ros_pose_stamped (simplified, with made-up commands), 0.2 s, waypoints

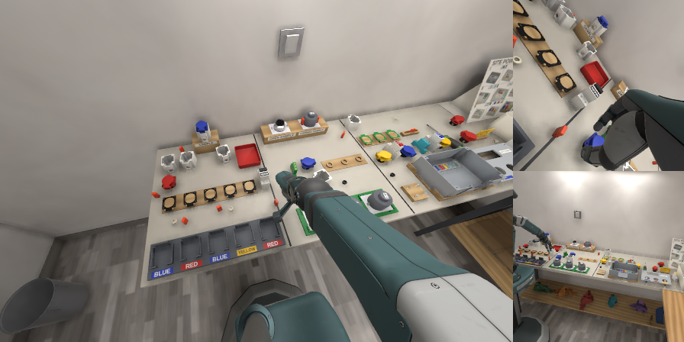R 121 485 110, 19 2 -98, -11 99 0, 16, tips 15 25 124, 15 69 125, 7 43 75. Base. Head 76 55. Camera -43 243 633, 14 56 -82, 97 -24 0
pose: {position: {x: 0.1211, y: 0.4850, z: 0.1099}, orientation: {x: -0.055, y: 0.994, z: 0.004, w: 0.094}}
gripper: {position: 0.0161}
thumb: {thumb_x: 0.0152, thumb_y: 0.0249, thumb_z: 0.1242}
index: {index_x: 0.0153, index_y: 0.0687, index_z: 0.1254}
middle: {middle_x: 0.0065, middle_y: 0.0434, middle_z: 0.0746}
base: {forward: 0.0000, left: 0.0000, turn_left: 0.000}
head: {pan: 1.328, tilt: 0.959}

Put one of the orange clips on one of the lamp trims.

pose: {position: {x: 0.1041, y: 0.4954, z: 0.0952}, orientation: {x: -0.117, y: 0.985, z: 0.015, w: 0.127}}
gripper: {position: 0.0157}
thumb: {thumb_x: 0.0150, thumb_y: 0.0252, thumb_z: 0.1238}
index: {index_x: 0.0152, index_y: 0.0681, index_z: 0.1255}
middle: {middle_x: 0.0065, middle_y: 0.0434, middle_z: 0.0747}
